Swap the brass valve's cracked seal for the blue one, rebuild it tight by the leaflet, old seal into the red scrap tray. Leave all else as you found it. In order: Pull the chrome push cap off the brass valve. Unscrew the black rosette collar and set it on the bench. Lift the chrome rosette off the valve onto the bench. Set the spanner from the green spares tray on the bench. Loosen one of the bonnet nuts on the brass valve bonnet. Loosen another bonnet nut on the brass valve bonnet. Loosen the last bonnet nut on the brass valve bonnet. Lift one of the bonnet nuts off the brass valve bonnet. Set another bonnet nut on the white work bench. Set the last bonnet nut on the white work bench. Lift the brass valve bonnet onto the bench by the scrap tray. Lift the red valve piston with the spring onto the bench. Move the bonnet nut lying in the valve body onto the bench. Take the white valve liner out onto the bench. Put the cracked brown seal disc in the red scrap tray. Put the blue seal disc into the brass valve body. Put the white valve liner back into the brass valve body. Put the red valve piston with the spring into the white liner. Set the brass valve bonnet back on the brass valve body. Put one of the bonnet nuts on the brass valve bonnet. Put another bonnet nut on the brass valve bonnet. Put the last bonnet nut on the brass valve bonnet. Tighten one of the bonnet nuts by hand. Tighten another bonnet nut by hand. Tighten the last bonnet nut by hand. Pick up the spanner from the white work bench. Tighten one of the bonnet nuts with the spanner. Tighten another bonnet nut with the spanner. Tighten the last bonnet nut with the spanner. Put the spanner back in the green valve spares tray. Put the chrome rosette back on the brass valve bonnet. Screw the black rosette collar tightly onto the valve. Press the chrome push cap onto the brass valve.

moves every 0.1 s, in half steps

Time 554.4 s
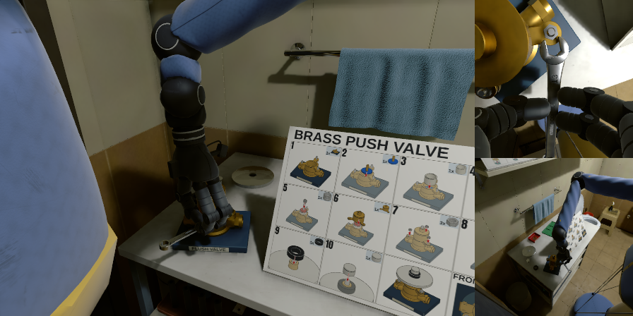C525 R476596378506599490565488425006t500484659i515513661m485513661e565461370

R510494481500472500500t500505497m500494496
R527496475500448500500i500495497
R537496474500436500500e514476490
R544496479500432498500e520472489
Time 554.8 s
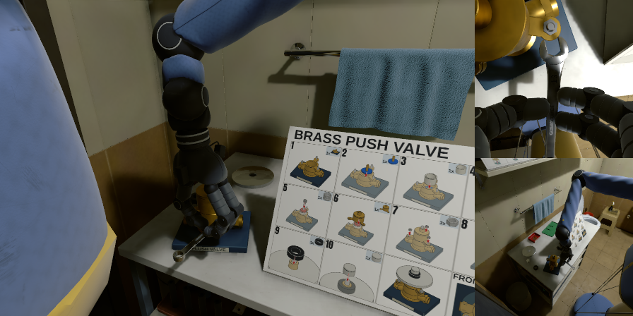C525 R482595374509599493586488450006t500484659i515513661m485512661e567458369

R544498487500432500500t500505497e523476484
R543498491498434500500m500495497e528478481
R545496499500434500500e530474478
R540498505500440500500
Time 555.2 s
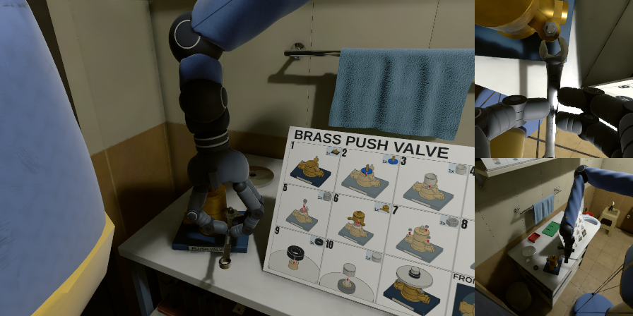C525 R492595372512599498599488499006t500484659i515513661m485512661e572452365

R524500504500462500500
R505498505
R497502503
R494502501
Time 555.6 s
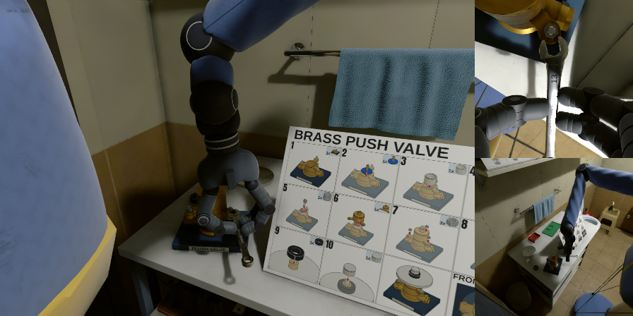C525 R495596373512599500598488516006t500484659i515513661m485512661e574451364

hold
R498498499
R498498500
hold
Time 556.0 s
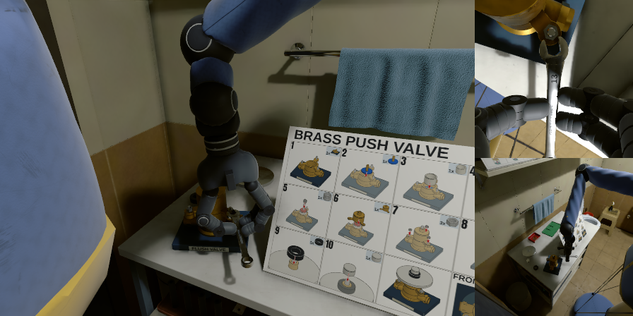C525 R495596374512599500598488515006t500484659i515513661m485512661e574451364

hold
hold
R498498499500498500500
hold
R498496500500498500500
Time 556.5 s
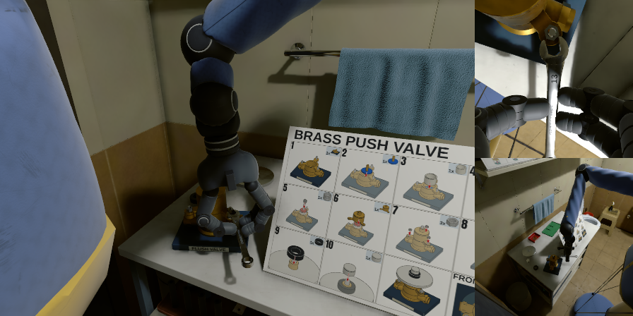C525 R495597374512599500598488517006t500484659i515513661m485512661e574451364

hold
R496496501
R496498501
R497498503
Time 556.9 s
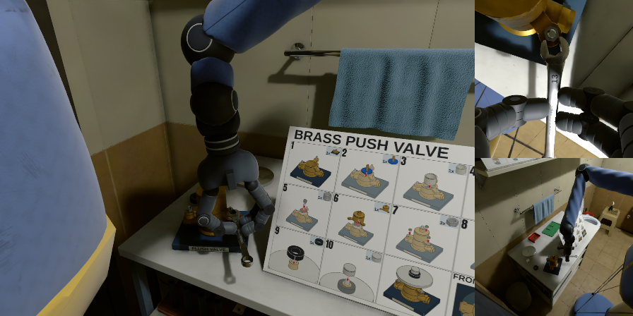C525 R495596374512599500598488517006t500484659i515513661m485512661e574451364

hold
R494496501
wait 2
R498498499
Rt500506497i500494497m500494497
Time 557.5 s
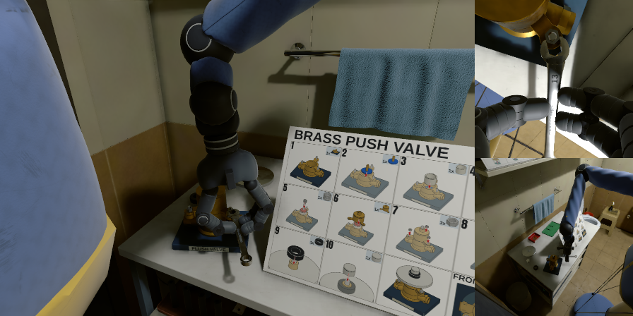C525 R495596375512599500598488517006t500484659i515513661m485512660e574451364

R494498501t500509495i500492495m500492495
R491496506t500510494i500491495m500491495
R492496508
R492498508
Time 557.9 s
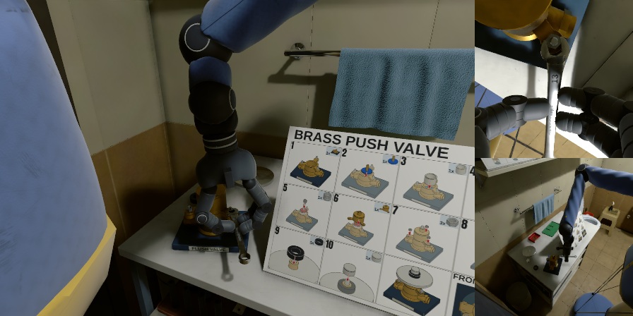C525 R494596376512599500598488517006t500484659i515513661m485512660e573451365

R492496508
R492496508500500500500
R487496505500512500500
R482496500500526498500
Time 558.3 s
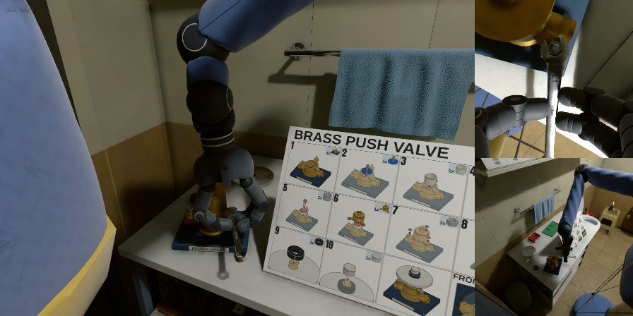C525 R493596377512599499599488510006t500484659i515513661m485512660e572452366

R475498498501538498500
R469498499502546500500
R468496504500550500500
R468496506500550500500e487516507
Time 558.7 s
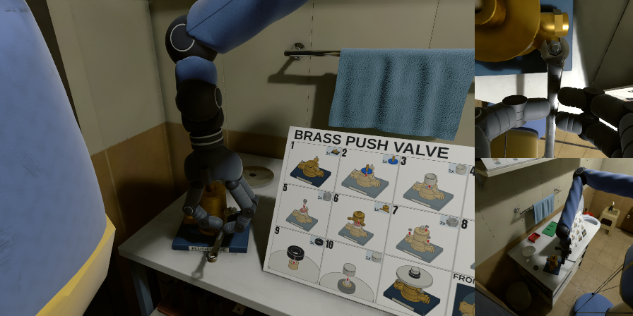C525 R487596377511599495596488475006t500484659i515513661m485512660e569455368

R473496507500542500500e489508507
R479498505502532500500e495508503
R484498504502520500500e502506500
Re505508497
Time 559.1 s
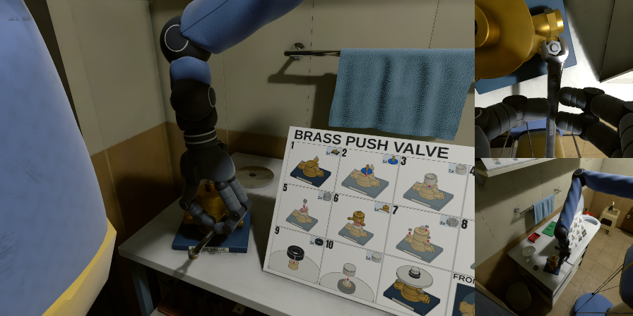C525 R484596378510599493589488456006t500484659i515513661m485513661e567457369

hold
R496496501
R494496501500502500500
R488496503500512500500
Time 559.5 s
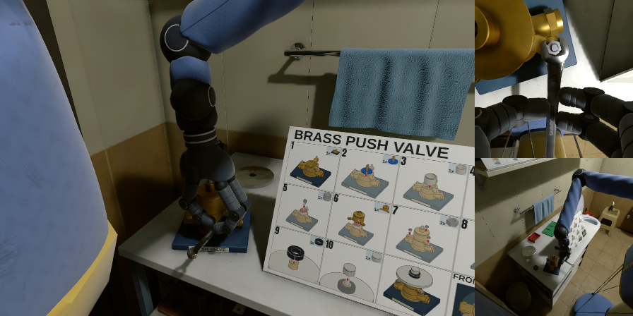C525 R484596378510599493588488455006t500484659i515513661m485513661e567457369

R483496506500526500500
R478496512500538500500
R475498516502546500500
R477498516501542498500
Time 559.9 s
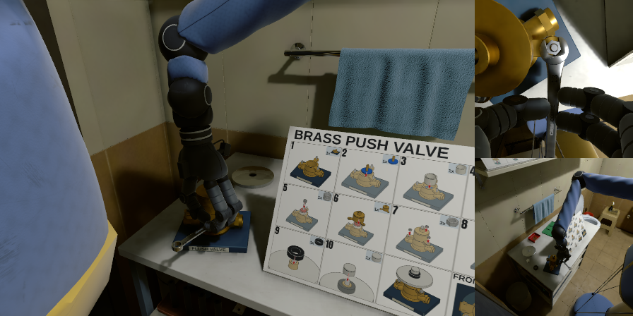C525 R480596380507599490572488431006t500485659i515513661m485513661e567460369

R481496515500534500500
R488496509500520500500
hold
R495496503502502500500
hold
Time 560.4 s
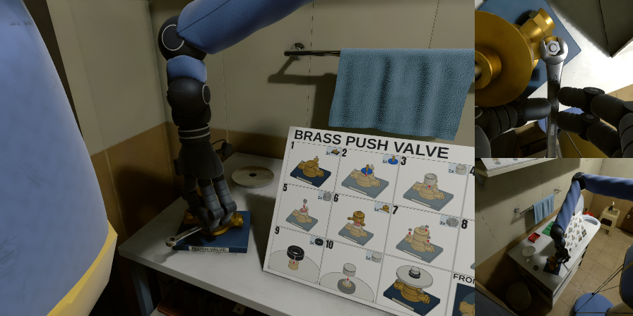C525 R479596381506599489563487424006t500485659i515513661m485513661e566462369

R494496501502500500500
R500498498502490500500
R503496495500482500500e502490500
R501496496500486500500
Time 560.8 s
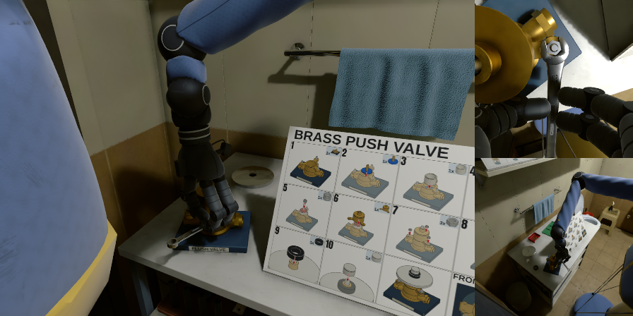C525 R479596381507599490569488428006t500485659i515513661m485513661e566461369

R497496497
R495498495
R493498496
R492496492
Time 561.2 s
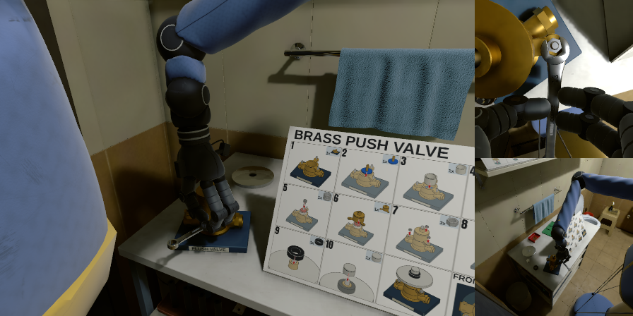C525 R479596380507599490570488430006t500485659i515513661m485513661e566461369

R491496490
R491496490
R491496490
hold
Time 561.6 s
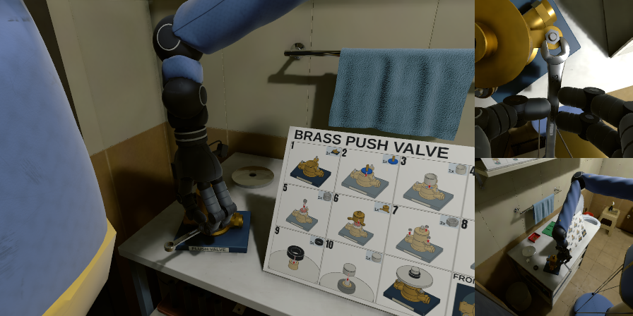C525 R478596378507599490570488430006t500485659i515513661m485513661e566461369

R495496497
hold
hold
R495492495
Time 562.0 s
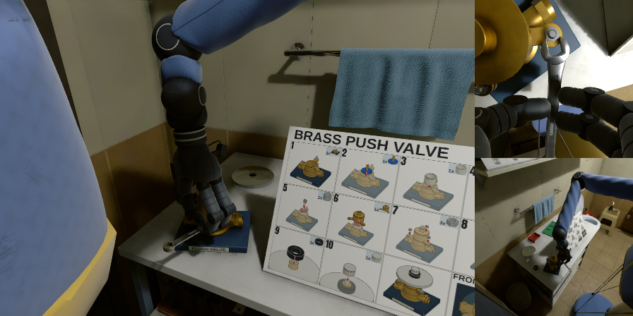C525 R478596378507599490570488430006t500485659i515513661m485513661e565461370

R492486494t500507496i500491495m500492495
R495472495500498500500t500506496i500492495
R498462499500494500500i500493496m500493496
R498454499500490500500t500505497
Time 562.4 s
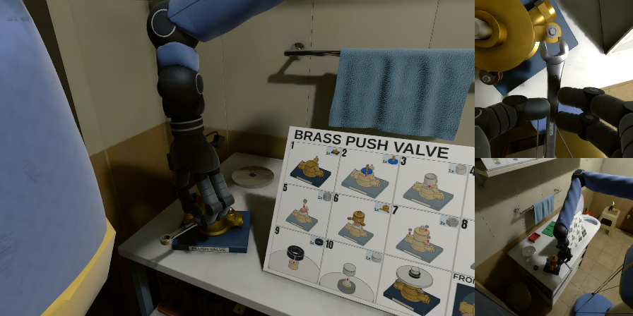C525 R477590377507599491572488432006t500484659i515513661m485513661e566458370

R495452497500486498500i500494497m500494497e495460505
R493446498500482498500e490438511
R487444499500480500500i500495497e479412513
R474456504498476499500t500505497e460430522
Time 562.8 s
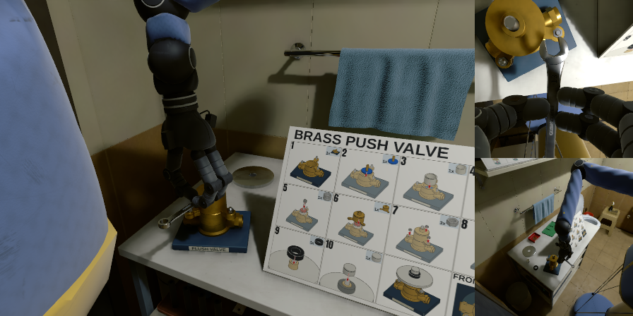C525 R475579377509599492581488443006t500484659i515513661m485512661e563444372

R456472513498474499500m500495497e447468527
R441490519500472498500e440488533
R435500522500472500500
R443518520500470500500
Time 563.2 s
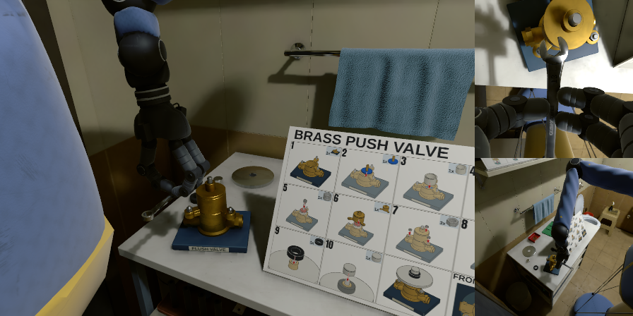C525 R463577382511599493591487462006t500484659i515513661m485512661e549439379

R458538512500468500500
R477554508500472500500
R493560504500476500500
R498550500502482500500e493542504
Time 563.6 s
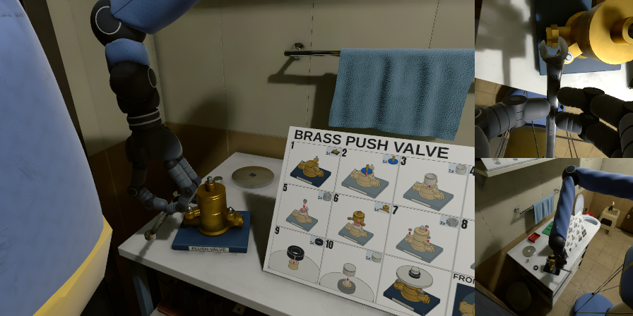C525 R459590383513599495597486481006t500484659i515513661m485512661e540447383

R498530499502488500500
R496512499
Re513516495
hold
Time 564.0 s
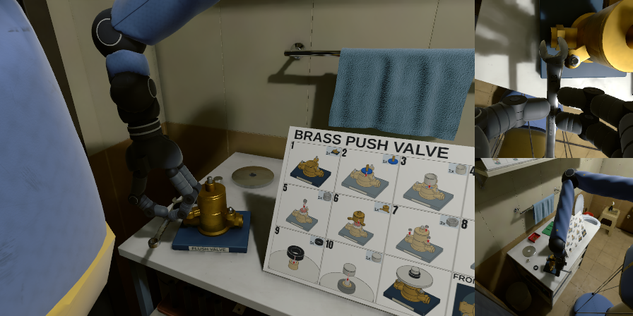C525 R459593383513599496598486485006t500484659i515513661m485512661e539451384

hold
R504498491
R510498483500502500500
R514498474500506500500
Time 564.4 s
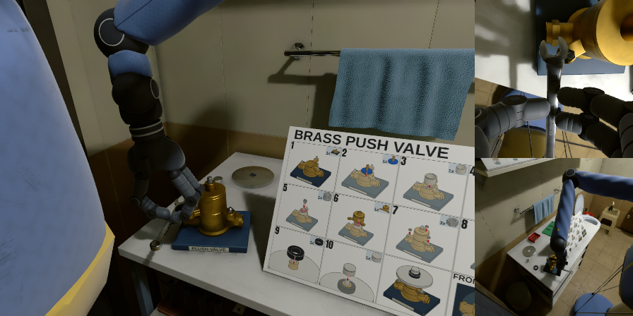C525 R461593381513599496598487483006t500484659i515513661m485512661e541452383

R517498469500506500500
R517500469498506500500
R515502476
R507508486
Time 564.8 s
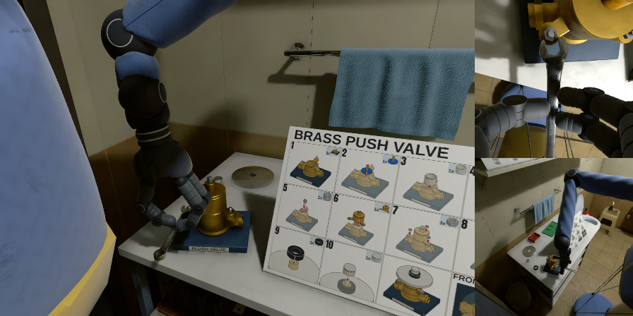C525 R465593375512599495597487480006t500484659i515513661m485512661e546453381

R501510496
R498510499
R498508499
R498506499
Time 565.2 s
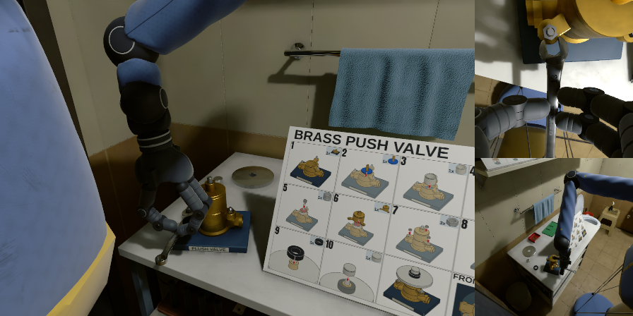C525 R465596375512599495597487480006t500484659i515513661m485512661e546455381

R498502499
R498500499
hold
R496498501
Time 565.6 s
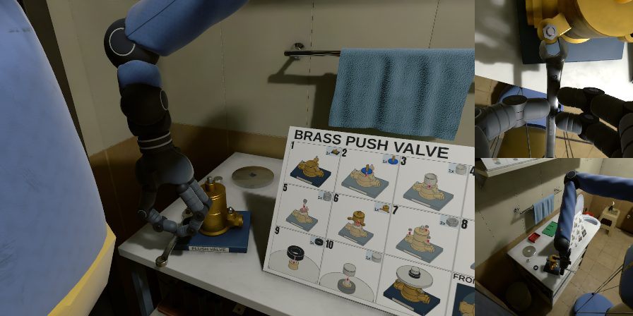C525 R465596375512599495597487480006t500484659i515513661m485512661e546455381

hold
hold
hold
R498498499500502498500
hold
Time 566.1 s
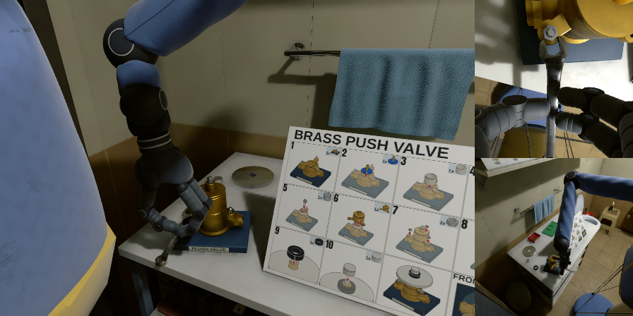C525 R465596375513599495597486479006t500484659i515513661m485512661e546455381

R498498500
hold
R498498500
R496498501
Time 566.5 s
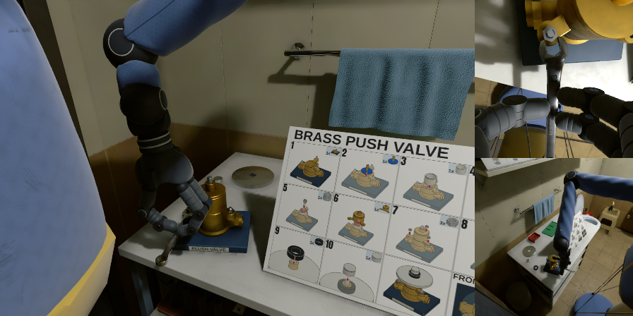C525 R465596376513599494597486479006t500484659i515513661m485512661e545455381

R497498503
hold
hold
hold
R498498499
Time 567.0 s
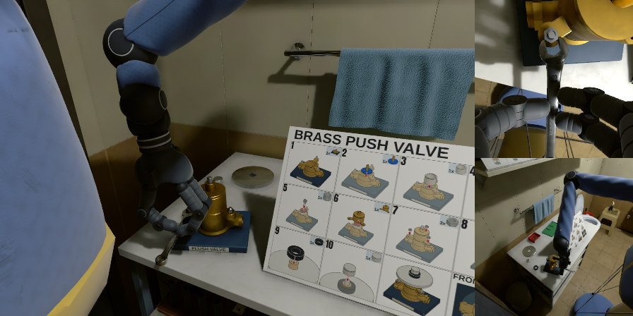C525 R465596376513599494597486479006t500484659i515513660m485512661e545455381

R497498495500504500500
R483498496500524500500
R471498501500540500500
R476498504500530500500
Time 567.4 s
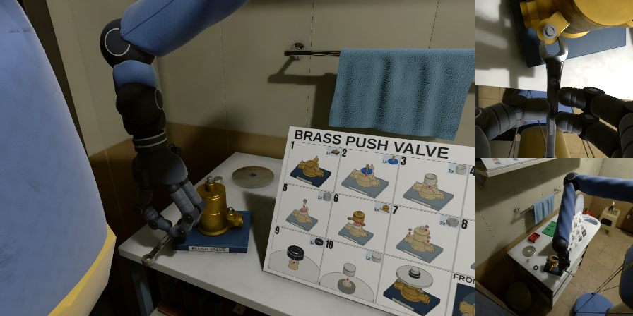C525 R461596376511599492591487461006t500484659i515513661m485512661e545458381

R490498502
hold
hold
hold
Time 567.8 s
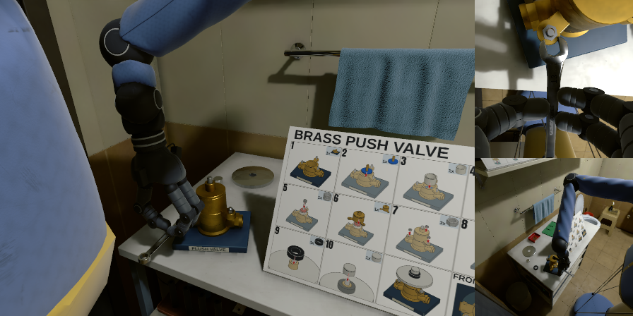C525 R461597376511599492591487460006t500484659i515513660m485512661e545458381

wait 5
R496498501
hold
R498498500
R499498502
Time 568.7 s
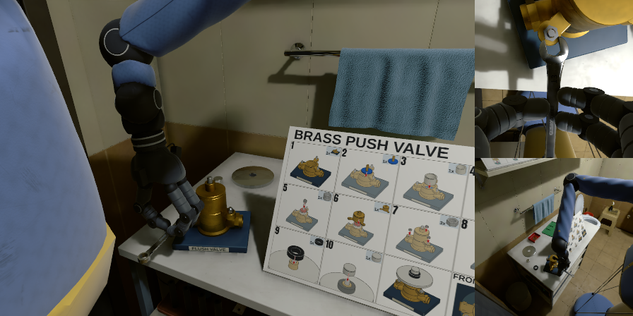C525 R461597377511599492591487460006t500484659i515513661m485512661e545458381

hold
hold
R498498500
hold
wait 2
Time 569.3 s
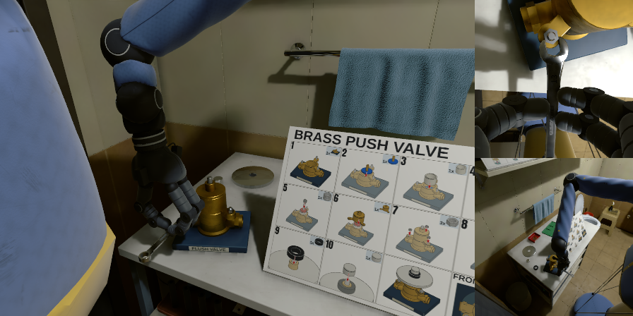C525 R461597377511599492591487460006t500484659i515513661m485512661e545458381

R499498502t500508496i500494497m500492496
R499498506t500510494i500492495m500491494
R498498509m500490494
R498498509i500491495
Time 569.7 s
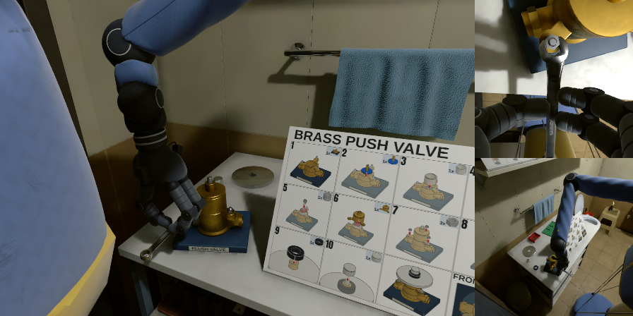C525 R461597379511599492591487460006t500484659i515513660m485512661e545458381

R499498506
R498498507500502500500
R491498506500512500500
R485498506500524500500
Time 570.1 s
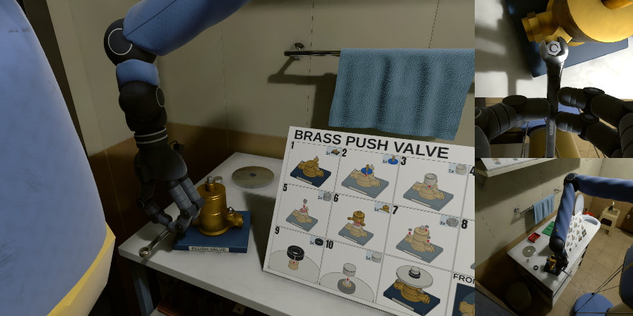C525 R460597380511599491588487454006t500484659i515513660m485512661e545458381

R480498509500536500500
R478498512500544498500
R479498513500546498500
R477498516500546500500
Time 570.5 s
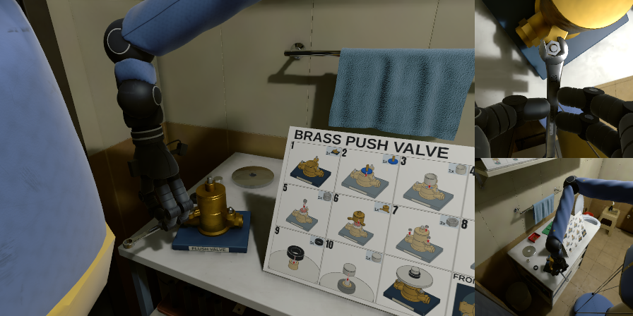C525 R456597383508599488568486428006t500484659i515513661m485512661e544462381

R480498517502548500500
R482498519502548500500
R484498520500546500500
R487498522500546500500e509514494
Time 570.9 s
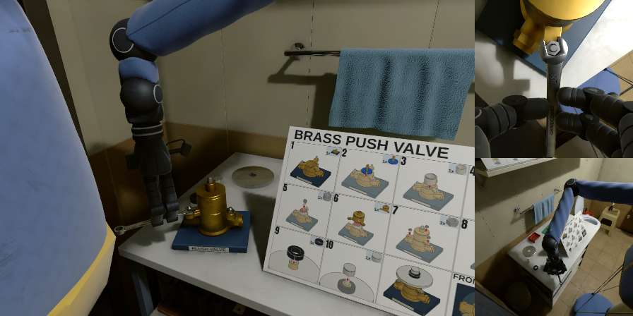C525 R453597387503599486538486409006t500484659i515512661m485513661e546467380

R487498524500548500500
R489498523502548500500
R493498522502546500500
R494498524500546500500
